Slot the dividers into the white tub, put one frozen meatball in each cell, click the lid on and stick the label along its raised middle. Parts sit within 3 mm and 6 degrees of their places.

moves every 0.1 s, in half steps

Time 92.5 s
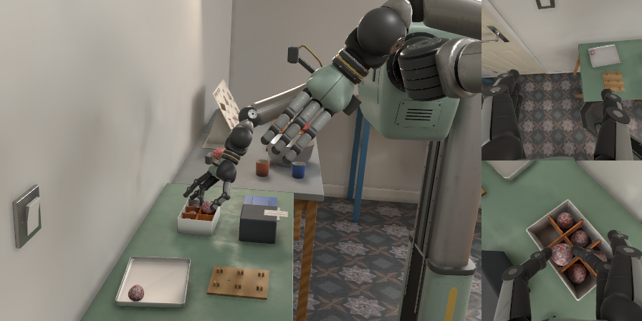C517 R483673665461582458425498567030t500475645i523578645m500523646r477589640e576587724 L520566485440580504521511597126t500576645i523426647m500426647r477426647e633520459

R502506502
hold
hold
hold
R502496500t500506498m500491497
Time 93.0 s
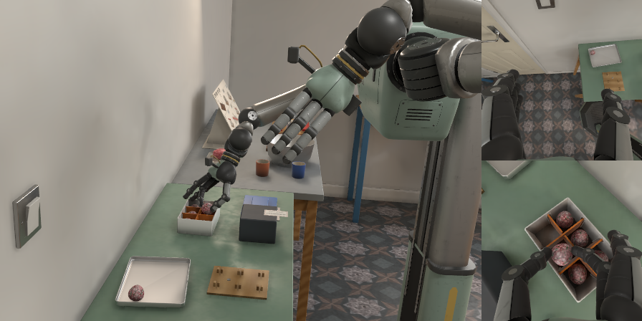C517 R483674665461582458425498567030t500475645i523578645m500523646r477589640e576588724 L520566485440580504521511597126t500576645i523426647m500426647r477426647e633520459

Rt500501500m500499500
Rt500499500m500501500
R502494500t500499500
R502478500t500499500m500500499
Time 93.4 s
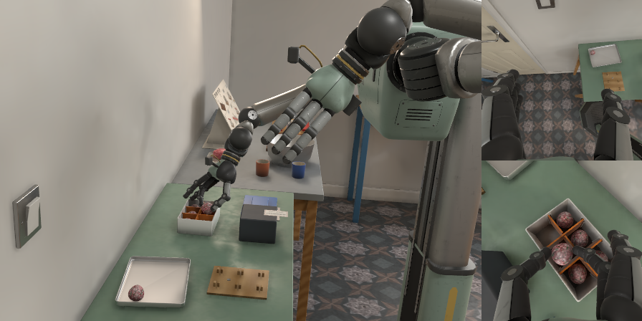C517 R484673665461582458425498567033t500474645i523578645m500525647r477589640e576587724 L520566485440580504521511597126t500576645i523426647m500426647r477426647e633520459

R500460494t500499500m500501500
R493452470498500502500t500495500i500510495m500505500r500506496
R484456441496500504500t500491500i500514492m500508500r500507495
R477476419496498506500t500490500i500514492m500509500r500507495
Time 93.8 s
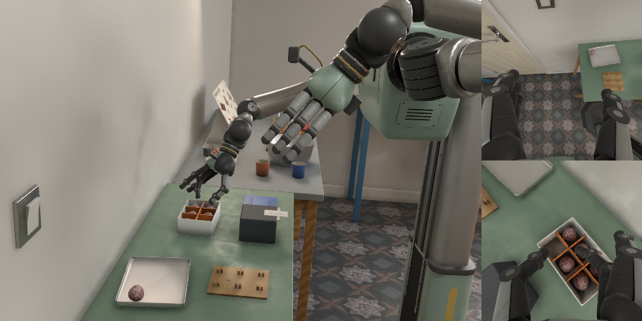C517 R481663656459580457425498567043t500469645i523588640m500530646r477594637e574587724 L520566485440580504521511597126t500576645i523426647m500426647r477426647e633520459

R474492405496498508500i500513491m500507500r500506495e468542461
R472504399494500508500i500512491r500505496e466546453
R470508397494500508500
R472510397494500508500r500504497
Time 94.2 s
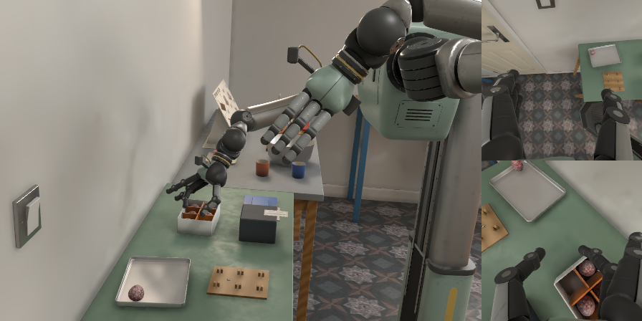C517 R474665634455576453425496566053t500464645i523601631m500535646r477598633e567597714 L519566485440580504521511597126t500576645i523426647m500426647r477426647e633521459

R472510397494500510500i500502498r500504496
R472508399494500510500r500504496
R472510399494500508500i500501499
R472510397494500508500r500503498e467532431
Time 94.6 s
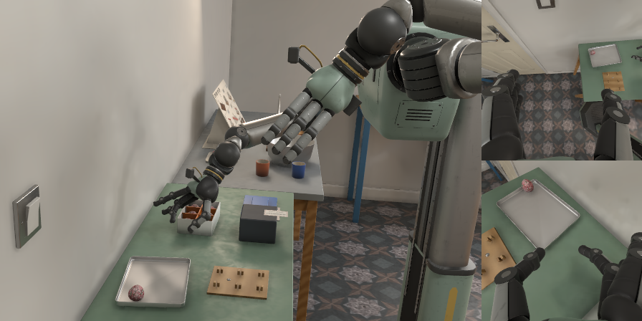C517 R468667614451572450425495566054t500463645i523602630m500535646r477599633e561607699 L520566485440580504521511597126t500576645i523426647m500426647r477426647e633521459

R470508397496498510500
R472508401496500510500r500504496
R472508401494500510500r500502498
R474510399494500508500e471516419
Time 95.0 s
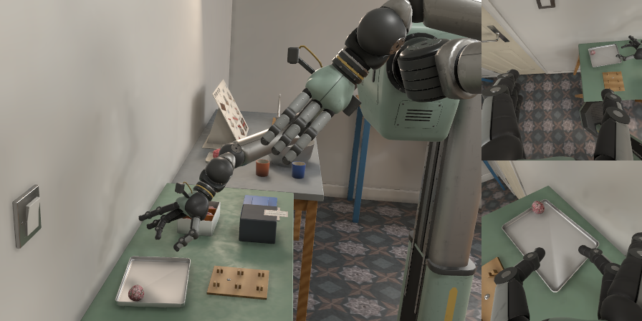C517 R460670589447566446425493566054t500463645i523603629m500535646r477602630e554612683 L520566484440580504521511597126t500576645i523426647m500426647r477426647e633521459

R472508399494500508500r500501499e468508417
R472508401494500510500e470504413
R472508401494500510500
R476508409494500508500
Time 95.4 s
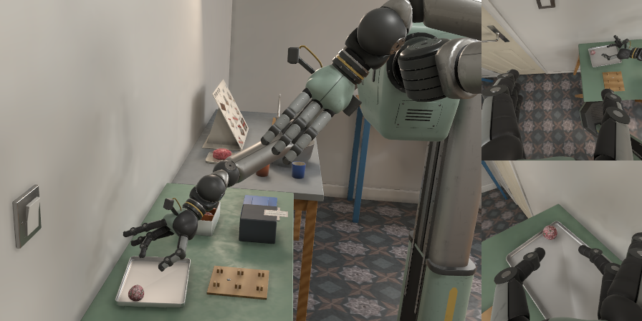C517 R453672566443560443425491566054t500463645i523603629m500535646r477603629e547613664 L520566484440580504521511597126t500576645i523426647m500426647r477426647e633521459

R477506419496500506500
R486504443498500506500
R492500464
R497502486498500502500
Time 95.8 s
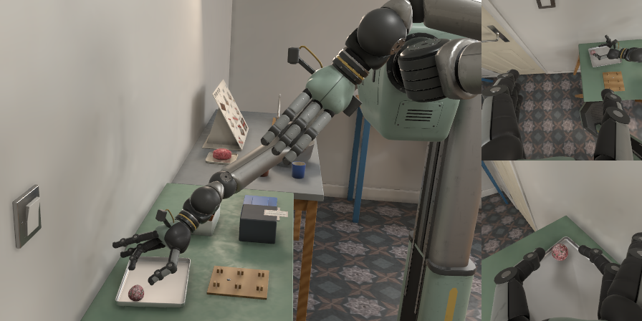C517 R449673554442557442425490566054t500463645i523603629m500535646r477603629e544612650 L520567484440580505521510597126t500576645i523426647m500426647r477426647e633521459

R498498494
hold
R502496500
hold
hold
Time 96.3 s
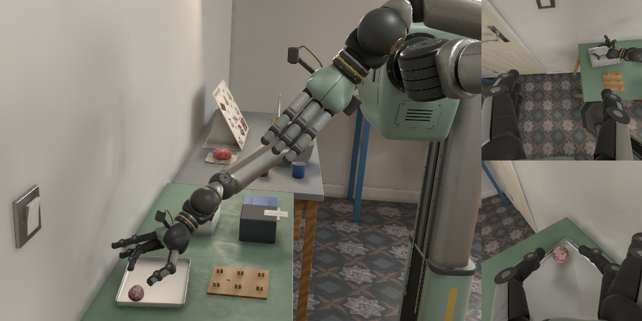C517 R449673554441556442425490566054t500463645i523603629m500535646r477603629e544612648 L520566485440580505521510597126t500576645i523426647m500426647r477426647e633521459

R500512500
R496524498
R494530496
R494530496
